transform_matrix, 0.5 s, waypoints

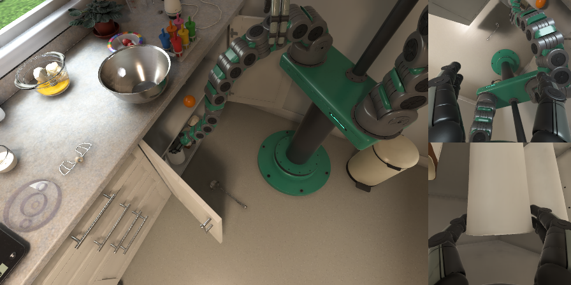R 789 -342 209, 73 -33 -60, 41 91 0, 100, tips 0 -60 146, 12 57 147, -12 58 146. L 434 -49 1048, 0 0 -100, -40 -92 0, 126, tips 0 75 145, 12 -74 147, -12 -74 147. Camera 804 401 1395, -19 -46 -87, -90 43 -4
right matrix: -0.549 0.406 0.730 0.789 0.242 0.914 -0.326 -0.342 -0.800 -0.003 -0.600 0.209; gripper: 0.100; thumb: 0.000 -0.060 0.146; index: 0.012 0.057 0.147; middle: -0.012 0.058 0.146
left matrix: 0.916 -0.402 0.000 0.434 -0.402 -0.916 0.000 -0.049 0.000 0.000 -1.000 1.048; gripper: 0.126; thumb: 0.000 0.075 0.145; index: 0.012 -0.074 0.147; middle: -0.012 -0.074 0.147

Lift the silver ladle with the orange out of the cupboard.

right matrix: -0.618 0.410 0.671 0.762 0.276 0.912 -0.303 -0.330 -0.736 -0.002 -0.677 0.212; gripper: 0.082; thumb: 0.000 -0.048 0.147; index: 0.012 0.046 0.147; middle: -0.012 0.047 0.147
left matrix: 0.916 -0.402 0.000 0.434 -0.402 -0.916 0.000 -0.049 0.000 0.000 -1.000 1.047
